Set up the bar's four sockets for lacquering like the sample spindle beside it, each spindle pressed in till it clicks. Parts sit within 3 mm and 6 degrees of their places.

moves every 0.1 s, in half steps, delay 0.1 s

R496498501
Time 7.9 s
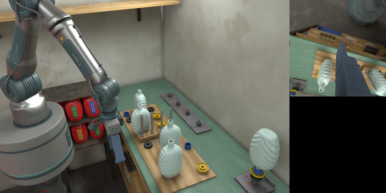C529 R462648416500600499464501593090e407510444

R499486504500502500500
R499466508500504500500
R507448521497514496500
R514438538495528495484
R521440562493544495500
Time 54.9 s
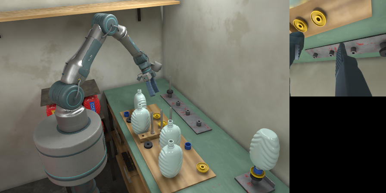C529 R515677578538590479543503590069e446551540

R540530395508564499500
R541544401506558497500
R537554408504550497500
R528560411500540498500
R518560417498530500500
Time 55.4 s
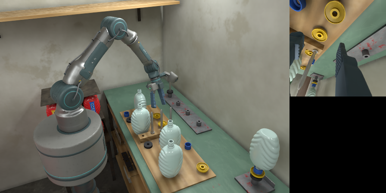C529 R524689553526591468580498560069e460557534

R508552428496518503500
R502538445496510503500
R497522466
R498508484
hold
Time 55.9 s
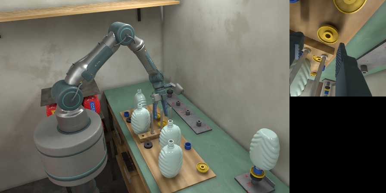C529 R525698541521591464586500552069e466562532

hold
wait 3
R498498500
hold
hold
hold
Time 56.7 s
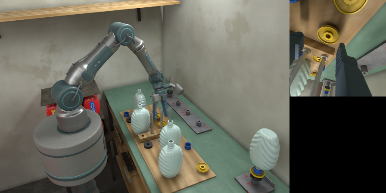C529 R525698542522591464585501552069e466562532

R503514493
R507532491
R510544484500502500500
R510542484
R508534485
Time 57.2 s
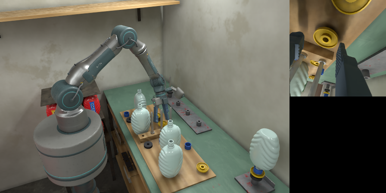C529 R527707539521591463586501551069e470568533

R504524487502500498460
R501510490502500498460
R497502494500500500460
hold
R498498498500500500460
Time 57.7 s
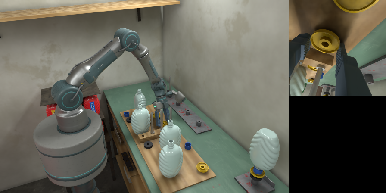C529 R528710538521591464586500551057e472570533

R498498498500500500490
R498498498500500500490
R498498498500500500490
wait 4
R500478498
R500456500500498500500
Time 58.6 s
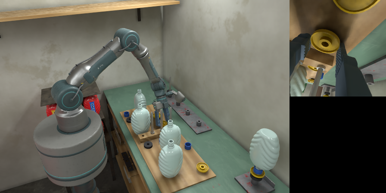C529 R528709537521591463586500551057e471569532

R501432510502494500500
R505418521502490500500
R512410541500482500500
R516410558500474500500
R518416572500468502500
